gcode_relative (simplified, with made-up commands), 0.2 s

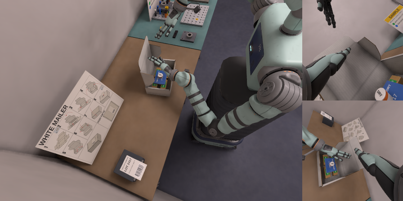R 463 -98 306, -6 -4 -100, 81 58 -8, 24, tips 47 87 62, 23 120 82, 3 128 87. L 530 13 134, 64 -30 -70, -64 30 -71, 25, tips 47 -87 63, 22 -120 82, 3 -129 86. Base. Camera 360 573 896, 20 -41 -89, -97 -21 -12

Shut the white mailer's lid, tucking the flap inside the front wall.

T1 G91 G1 X46.3 Y10.9 Z7.3 A-1.8 B3.0 C-0.4 S24.2
T2 G91 G1 X2.0 Y-7.3 Z0.1 A0.0 B0.0 C0.0 S24.5
